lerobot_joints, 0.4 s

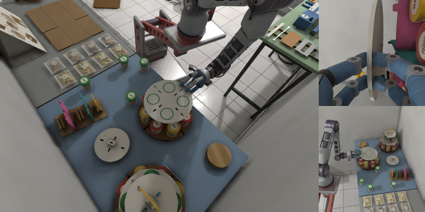R joints 8 54 139 -108 98 12, 656 -289 938, 20 -98 8, 2 -7 -100, 0, tips 18 -8 146, 18 6 143, -18 6 144, -18 -8 146. Torso joints 399. Base. Camera 971 -628 1543, -41 28 -87, 47 88 7
{"j1.pos": 7.8, "j2.pos": 54.0, "j3.pos": 138.9, "j4.pos": -108.2, "j5.pos": 98.5, "j6.pos": 12.5, "grip.pos": 0, "thumb_x.pos": 18.2, "thumb_y.pos": -8.2, "thumb_z.pos": 146.0, "index_x.pos": 18.4, "index_y.pos": 6.4, "index_z.pos": 143.3, "middle_x.pos": -18.4, "middle_y.pos": 6.1, "middle_z.pos": 143.6, "ring_x.pos": -18.4, "ring_y.pos": -8.5, "ring_z.pos": 146.3, "t1.pos": 398.6, "forward.pos": 0.0, "left.pos": 0.0, "turn_left.pos": 0.0}

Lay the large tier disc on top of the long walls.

{"j1.pos": 7.8, "j2.pos": 54.9, "j3.pos": 138.3, "j4.pos": -107.9, "j5.pos": 98.9, "j6.pos": 12.4, "grip.pos": 0, "thumb_x.pos": 18.2, "thumb_y.pos": 23.8, "thumb_z.pos": 122.0, "index_x.pos": 18.4, "index_y.pos": -29.6, "index_z.pos": 119.3, "middle_x.pos": -18.4, "middle_y.pos": -30.9, "middle_z.pos": 118.6, "ring_x.pos": -18.4, "ring_y.pos": 37.5, "ring_z.pos": 106.3, "t1.pos": 398.6, "forward.pos": -0.1, "left.pos": 0.1, "turn_left.pos": 0.0}
